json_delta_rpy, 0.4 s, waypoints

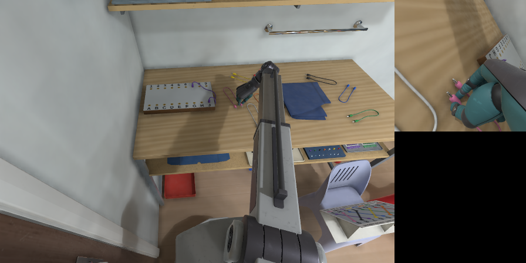R 774 -151 852, 20 -2 -98, -26 96 -7, 0, tips 16 41 121, 16 64 122, 6 33 74, -8 29 68, -16 30 59. Base. Head -5 53. Camera 28 164 1606, 60 -5 -80, -8 -100 0

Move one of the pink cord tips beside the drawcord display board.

{"arm": {"position": {"x": -1.2, "y": 1.9, "z": 43.0}, "rotation": {"roll": 6.8, "pitch": -1.3, "yaw": -5.8}, "thumb": {"thumb_x": -0.1, "thumb_y": 3.7, "thumb_z": -0.6}, "index": {"index_x": 0.1, "index_y": -3.0, "index_z": -0.4}, "middle": {"middle_x": 0.0, "middle_y": 0.0, "middle_z": 3.7}, "ring": {"ring_x": 0.0, "ring_y": 1.0, "ring_z": 0.5}, "little": {"little_x": 0.0, "little_y": 1.0, "little_z": 3.5}}, "base": {"forward": -0.1, "left": 0.1, "turn_left": 0.0}}
